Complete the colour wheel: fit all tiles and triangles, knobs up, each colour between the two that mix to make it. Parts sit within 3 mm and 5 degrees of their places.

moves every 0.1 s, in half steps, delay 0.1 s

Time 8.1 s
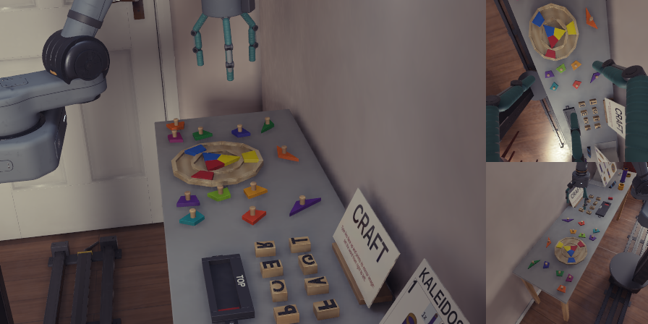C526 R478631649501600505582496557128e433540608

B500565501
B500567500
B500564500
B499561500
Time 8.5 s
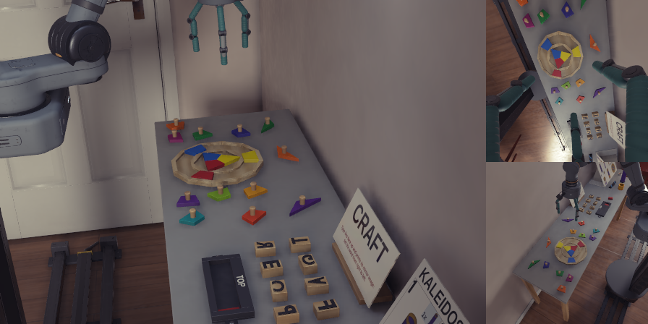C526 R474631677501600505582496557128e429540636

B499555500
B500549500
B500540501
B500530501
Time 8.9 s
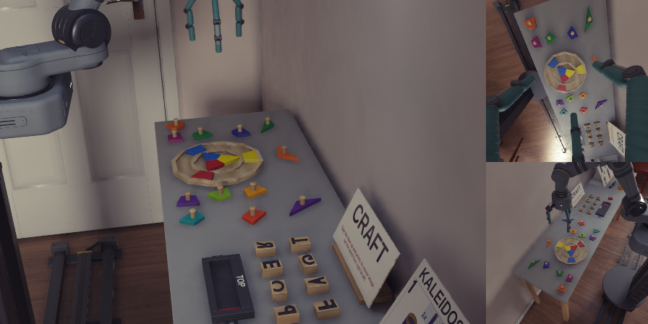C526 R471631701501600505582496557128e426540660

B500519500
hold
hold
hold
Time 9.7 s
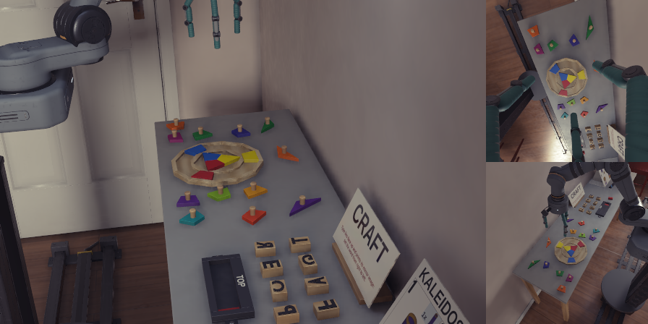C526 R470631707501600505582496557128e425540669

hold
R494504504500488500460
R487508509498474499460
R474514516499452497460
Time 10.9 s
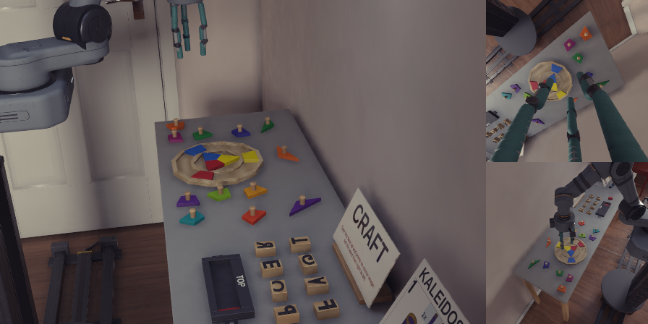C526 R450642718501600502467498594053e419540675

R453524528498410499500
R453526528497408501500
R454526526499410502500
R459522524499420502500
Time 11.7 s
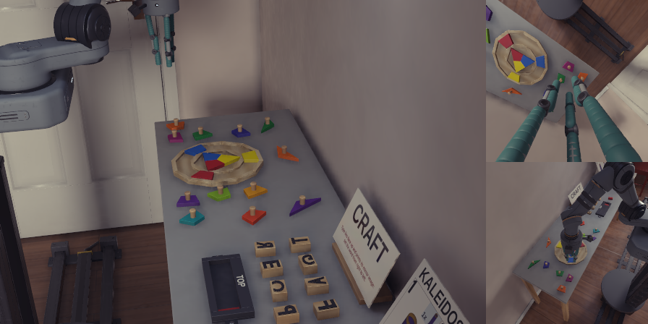C526 R433651728500600500400500508030e413543684

hold
R500500500
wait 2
R500506500e503508499
R500518500e503520499
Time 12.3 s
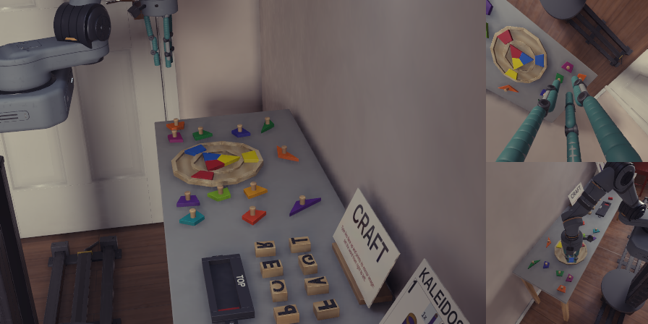C526 R432651729500600500400500504030e413544684

R500530500e500532500
R500540500e499540502
R500550500e503546504
R500550500e502544505
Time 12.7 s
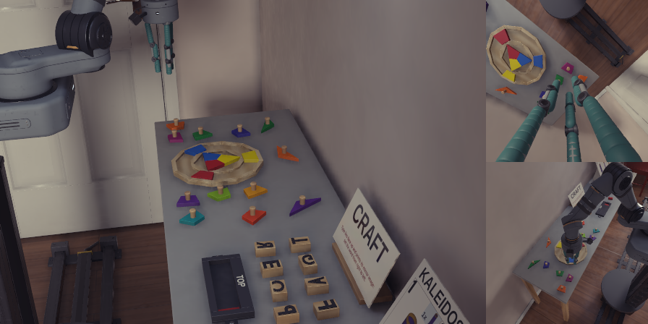C526 R432659728500600500400500505030e413552685

R500544500e501542503
R499540502e500540500
R500538500e500540500
R500538500e500540500
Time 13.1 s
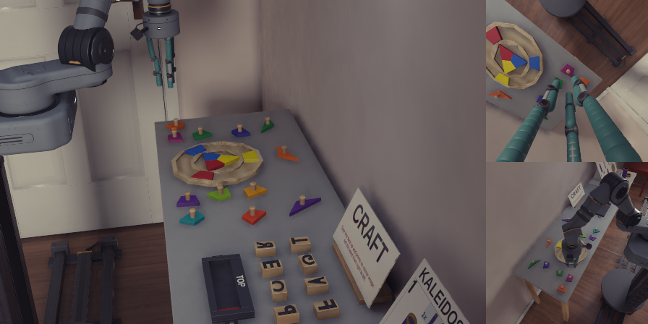C526 R432668729500600500400500505030e413559685

R500540500e500540500
R500540500e502540501
R500538500e500538500
R500536500e500538500
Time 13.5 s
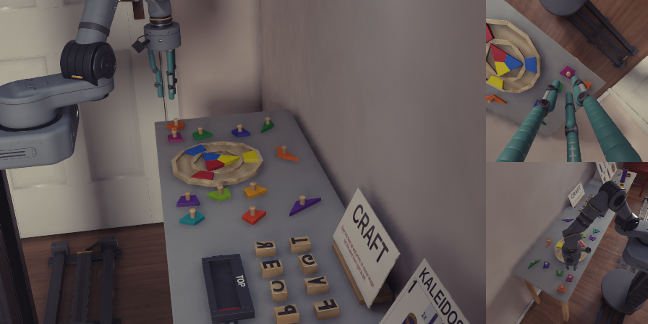C526 R432678729500600500400500505030e413570685

R500536500e500538500
R500536500e500538500
R500536500e500538500
R500538500e500538500
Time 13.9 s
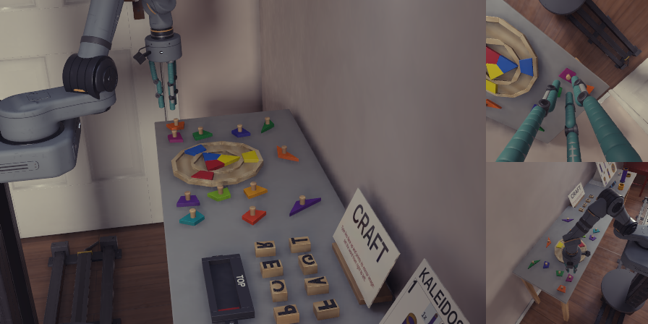C526 R432685729500600500400500505030e413576685

R500534500e498536499
R500522500e498532495
R500508500e497516496
hold
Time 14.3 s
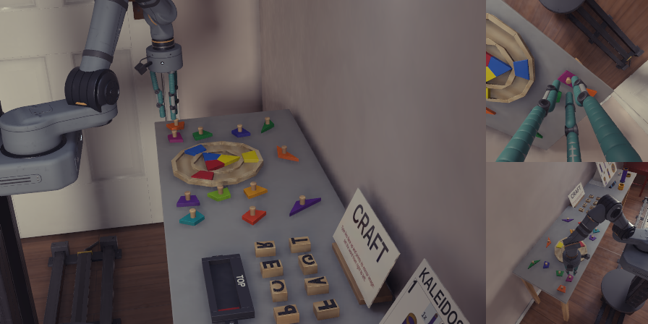C526 R432692729500600500400500504030e413584684

hold
hold
hold
R505528512499500502500
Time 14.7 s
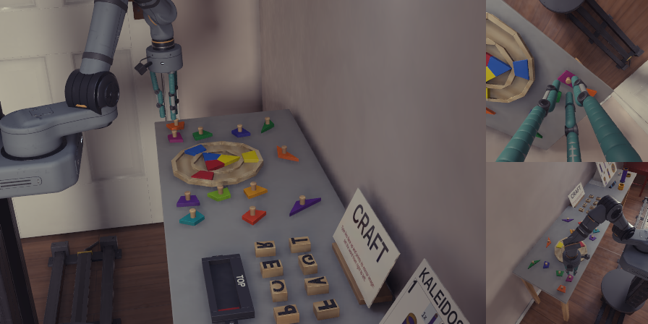C526 R432692729500600500400500504030e413584684

R509550522
R509554518
R504546506500500500493
R500542500
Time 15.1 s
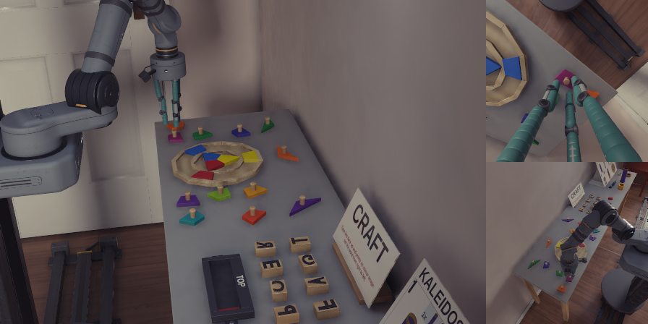C526 R434700732499600499400499504030e415589690

R498542499
R500534500
R500522500
R500510500
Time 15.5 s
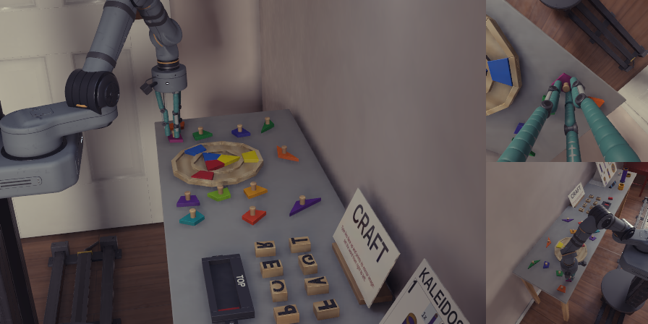C526 R434708732499600499400499505023e417593694

R499508497500500500500
R500508500500500500477
hold
hold
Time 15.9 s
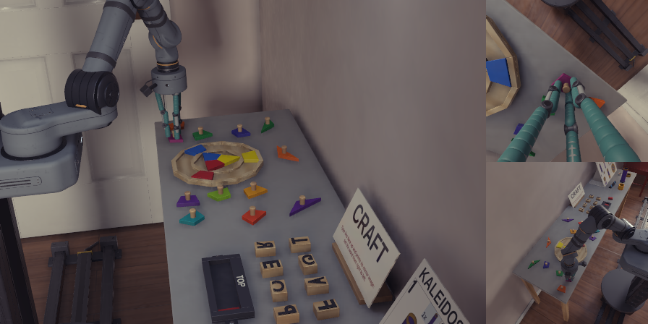C526 R434709732500600500400500505023e417593694

hold
R499506497
hold
hold
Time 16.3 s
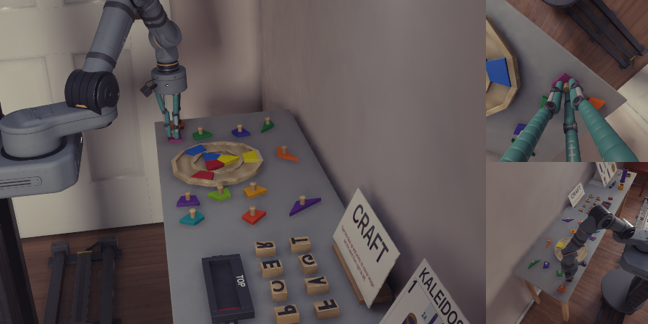C526 R434709732500600500400500505014e417593694

R500506500
hold
hold
R500484500499512502500
R501464498499528502500
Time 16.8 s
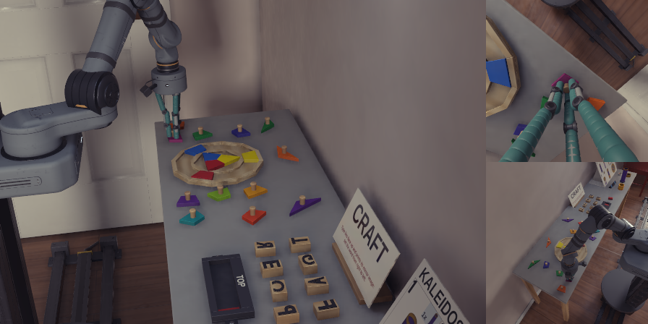C526 R434709732500600500400500506014e417593694

R503450490498554499500
R506450474498576499500
R512460450498590499500
R518474428500598500500
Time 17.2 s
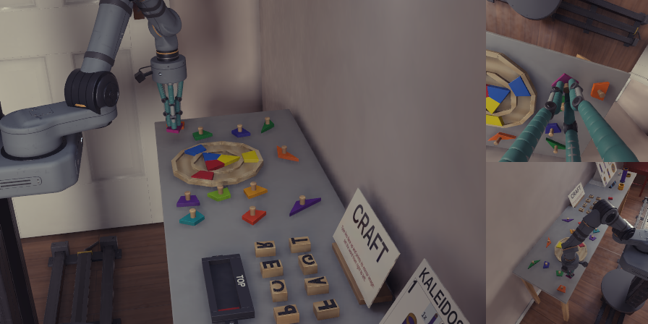C526 R435699728500600500413500549014e416588689

R521484414500600500500
R521490410498600499500
R521496410498598499500
R521500410498598499500
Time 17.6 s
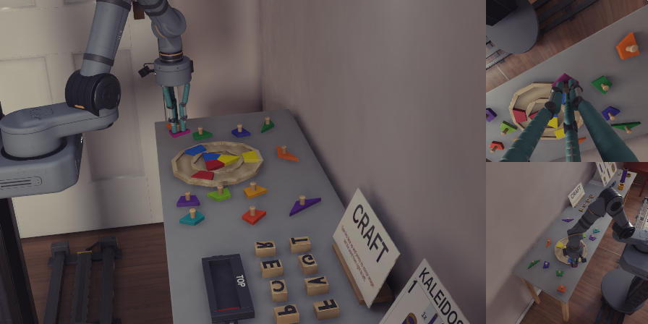C526 R439696709500600500470499595014e416581675

R520500407497600501500
R520502407497600501500
R521504408498600499500
R520506411498596499500
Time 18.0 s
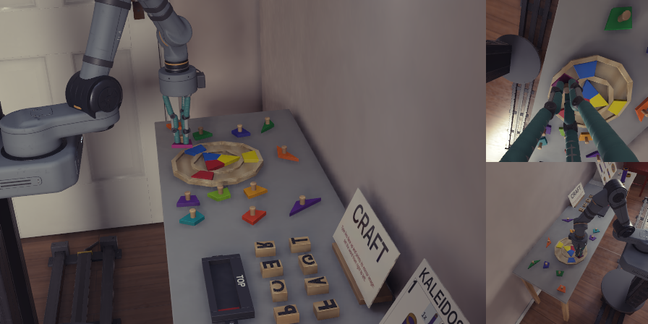C526 R444696689499600500543500590014e418577663

R518506419498588499500
R517506430498576499500
R511502452498554499500
R506500470498532499500
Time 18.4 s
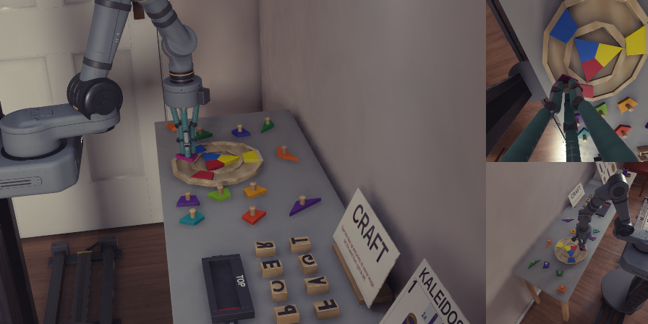C526 R448697673500600501588500548014e420576654

R503504486498516499500
R502510496
R499510502
R499506502
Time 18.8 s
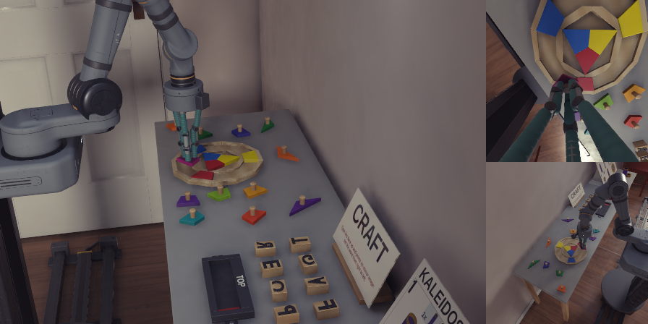C526 R449698670500600500592500538014e421576653

hold
R500502500
hold
hold
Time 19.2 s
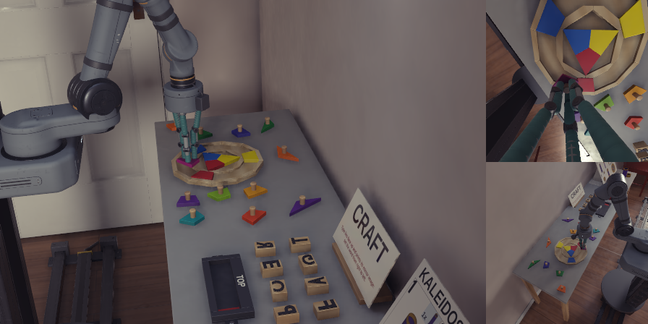C526 R449699670500600500592500539014e421576653

hold
R501500498500514500500
R502504496500524500500
R501510498500518500500
R498516499
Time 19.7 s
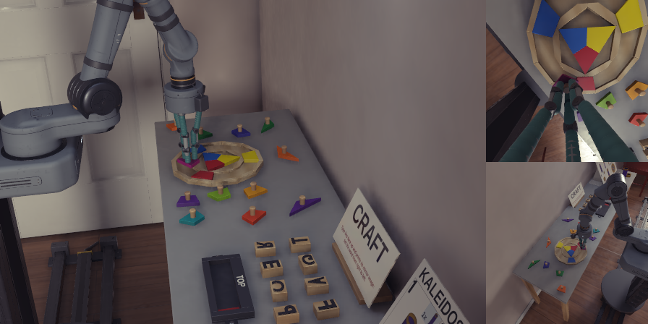C526 R449699670500600500595500530014e422576653

R500520500
R500522500500500500500
R500520500
R500516500
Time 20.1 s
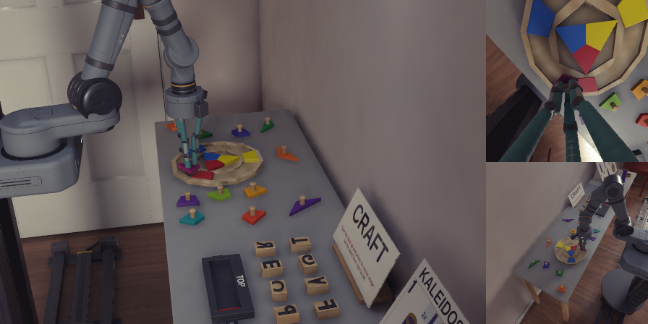C526 R449704670500600500596500527014e425578656

R500512500
R500512500
R500508500
hold
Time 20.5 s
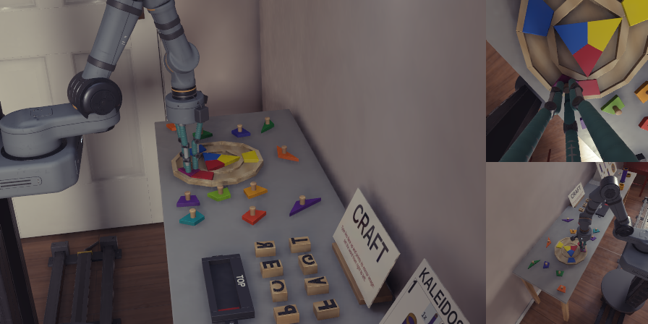C526 R449707670500600500596500527014e428579657

hold
R500500500500500500511
hold
hold
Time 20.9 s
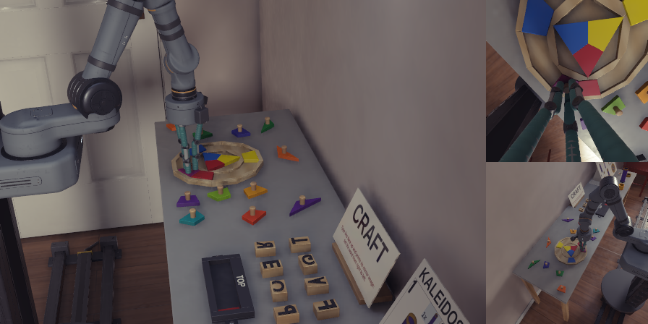C526 R449707670500600500596500527015e428579657

hold
hold
hold
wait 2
R502482501500496500505
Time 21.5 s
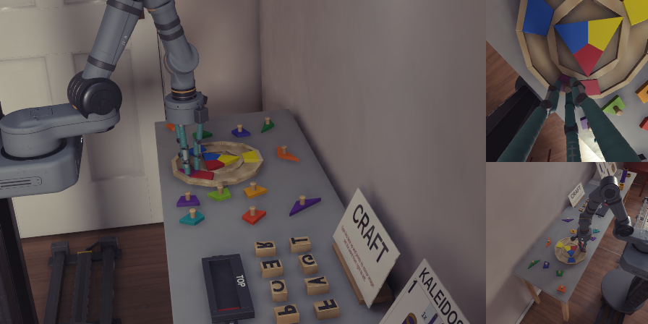C526 R449707670500600500596500527024e428579657

R503462499500488500500
R508456488500478500500
R517464470499470502500
R539478444499466502500
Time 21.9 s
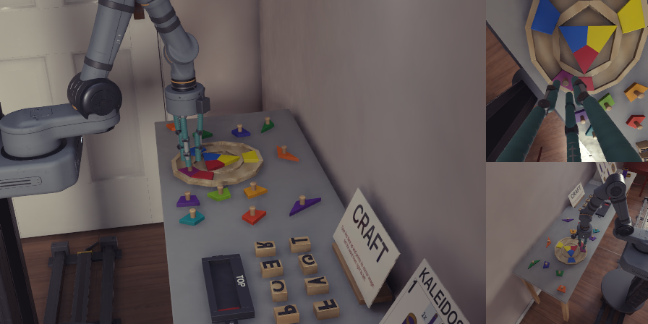C526 R450699668500600500592500539030e423576653

R555488420502464501500
R565494405502462501500
R569496398500462500500
R570498396500462500500
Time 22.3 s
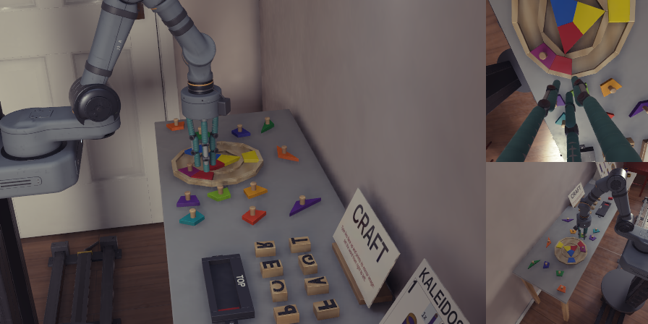C526 R463697650499600500578500562030e427577641

R570500396501460498500
R570504396499460497500
R571506399499462497500
R563506411501466498500
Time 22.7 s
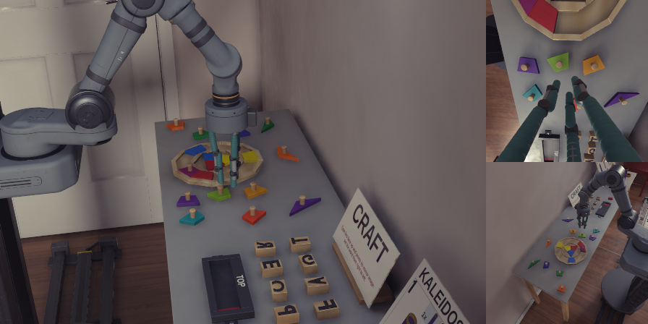C526 R478697628499600501557500582030e436581626

R555506422501470498500
R538506445498478499500
R523504467498486499500
R512506486
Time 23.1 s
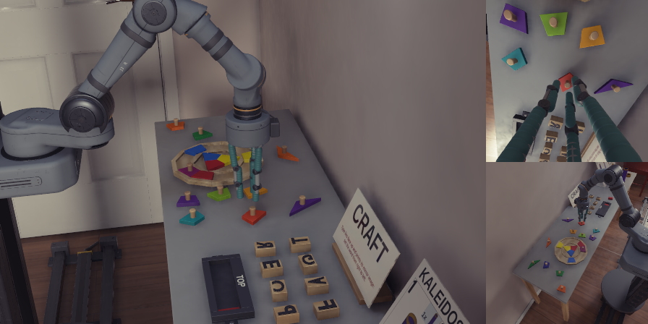C526 R489698613499600501540499592030e443587615

R503508495
R500508500
hold
R499502502
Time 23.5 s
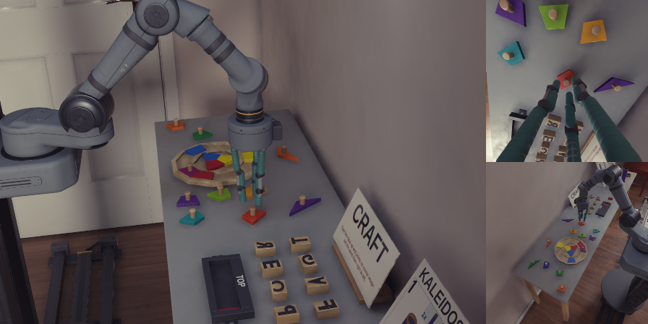C526 R490700612500600501539499592030e445588614

hold
hold
hold
R500514500
R499528497501500498493
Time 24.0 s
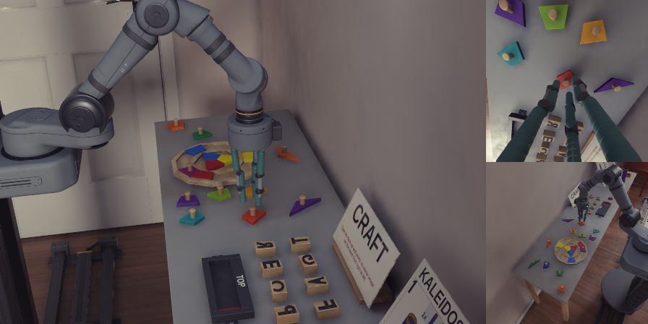C526 R489700612500600501539499592030e445588614

R499534497
R499534497
R500528500
R500520500
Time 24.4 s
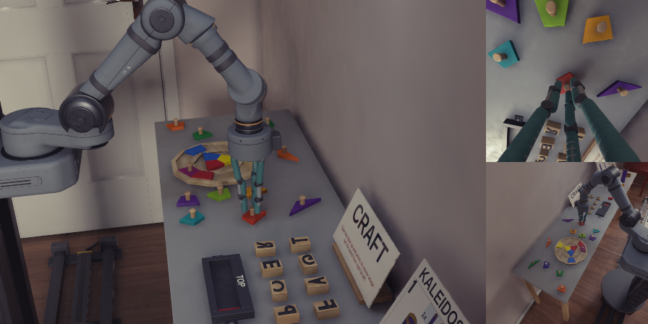C526 R489706611500600501539499592023e448591614

R500510500
hold
hold
R500502500500500500477
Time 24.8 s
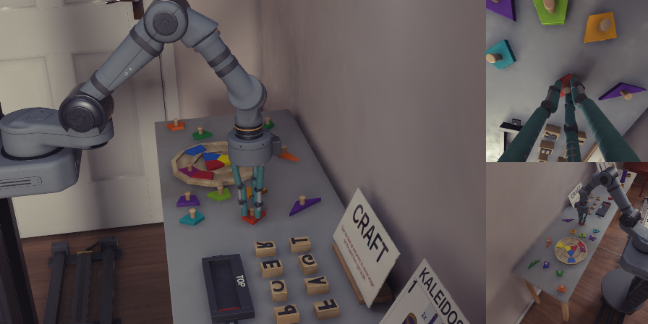C526 R489709611501600501539499592023e449592614

hold
hold
hold
hold
